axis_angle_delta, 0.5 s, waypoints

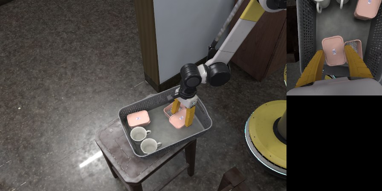R 597 205 611, 11 13 -98, 75 -66 0, 69. Camera 542 849 1640, 19 -58 -79, -98 -19 -10

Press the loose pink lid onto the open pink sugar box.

position: 3.2 -6.3 -0.8; rotation: -0.11 -0.99 -0.05 5.1; gripper: 5.8
